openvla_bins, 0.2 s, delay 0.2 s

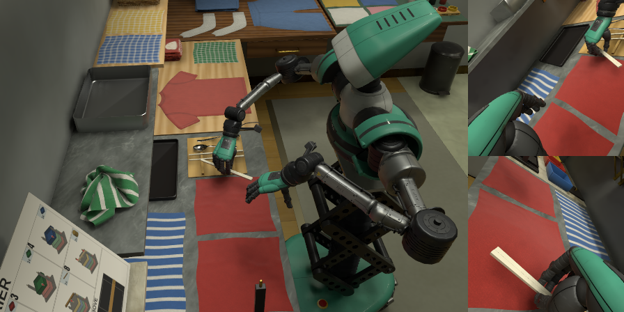R -22 55 1670, 0 75 66, -38 61 -69, 8, tips 15 31 125, 21 55 126, 4 54 125, -12 51 122, -28 50 110. L 110 132 1291, 2 75 67, 93 23 -29, 96, tips 15 12 123, 21 -106 124, 4 -106 125, -13 -107 122, -28 -104 102. Base. Camera 1210, 0 -75 -66

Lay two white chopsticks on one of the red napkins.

135 137 118 128 147 145 0 127 128 128 128 128 128 128 128 128 128 127 127 128 128 128 128 128 128 128 128 128 255 128 128 128 128 128 128 128 128 128 128 128 128 128 128 128 128 128 128
